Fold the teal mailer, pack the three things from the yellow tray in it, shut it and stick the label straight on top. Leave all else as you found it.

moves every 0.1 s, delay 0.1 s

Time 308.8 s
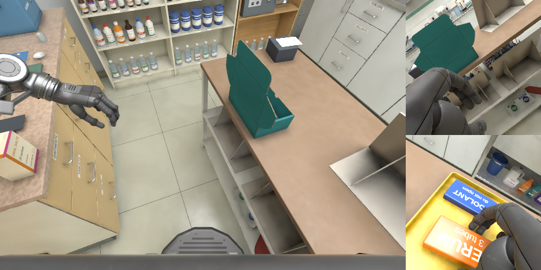C555 R698648205494598518594499535061t515508625i524585625m506584625r490540566l479539560e602603193 L431608335527596491405525481023t515472624i524434625m507434625r490460566l479460559e375581266 E500555

R499502501t500501500i500497500m500498501
Rt500507500i500492500m500492501
Rt500510500i500490500m500490501
Rt500509500i500495500m500495500
Rt500498500i500501500m500495500
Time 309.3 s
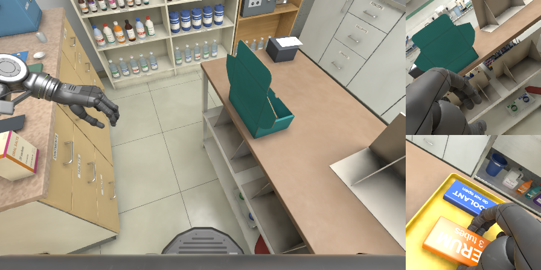C555 R698648205495598518594499534049t515514625i524578626m507579626r490540566l479539560e602603193 L431608335527596491405525481023t515472624i524434625m507434625r490460566l479460559e375581266 E500555

Rt500502499i500498499m500498499
R498502500t501507499i499495499m500496499r500500498l500500498
Rt501513498i499493499m499495499r500500497
Rt501512499r500500497l501500497
Ri500493500m499494500r500500497
Rr500500497l501501497
Rr500500497
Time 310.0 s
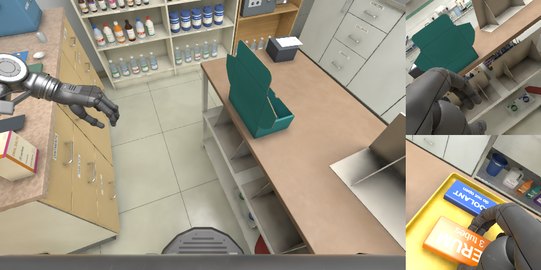C555 R698648205494598518594499535048t515515624i524577625m506578625r490540563l479539557e602603193 L431608335527596491405525481023t515472624i524434625m507434625r490460566l479460559e375581266 E500555

Rm500494499r500500497l500500498
Rr500500497l500500498
R498494500
R498480500
R500462500r499501498l500501498
